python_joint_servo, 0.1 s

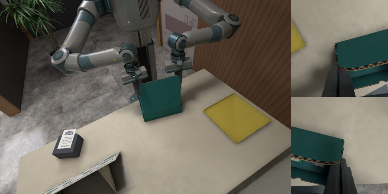R joints 69 31 -78 110 66 -95 69, 581 -115 188, 13 0 -99, 12 -99 1, 2. L joints 67 30 -75 110 65 -98 69, 580 113 187, 13 0 -99, -10 -99 -2, 2. Torso joints 830. Base. Camera 1138 -107 790, -67 3 -74, 20 97 -14
right.servo_j([1.208, 0.542, -1.358, 1.920, 1.156, -1.658, 1.196])
right.gripper.move(0.002)
left.servo_j([1.165, 0.528, -1.305, 1.919, 1.129, -1.703, 1.197])
left.gripper.move(0.002)
torso.move(0.830)
base.move(0.000, 0.000, 0.000)

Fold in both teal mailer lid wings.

right.servo_j([1.161, 0.551, -1.373, 2.042, 1.000, -1.663, 1.440])
right.gripper.move(0.001)
left.servo_j([1.113, 0.534, -1.318, 2.043, 0.972, -1.716, 1.443])
left.gripper.move(0.000)
